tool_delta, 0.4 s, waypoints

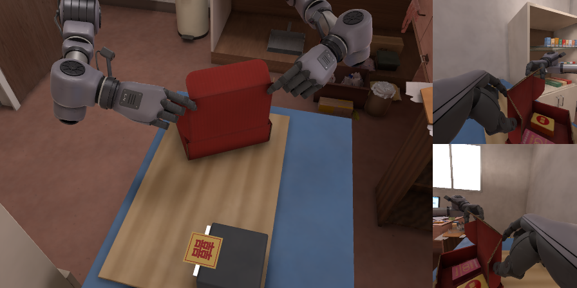R -77 519 554, 62 72 32, 74 -41 -53, 29, tips 14 16 125, 23 76 126, 5 44 74, -11 40 66, -27 38 59. L 137 519 623, -69 71 -9, 30 41 86, 29, tips 15 -16 124, 23 -76 126, 5 -43 74, -11 -40 66, -27 -38 59. Base. Camera 1515, 0 75 66, 100 0 0

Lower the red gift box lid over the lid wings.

R518511521504499489499t500501500i500500499m500500499r500500500l500500499 L517488522495499512499t501499500i500500500m500500500r500500500l500500500 B500500500
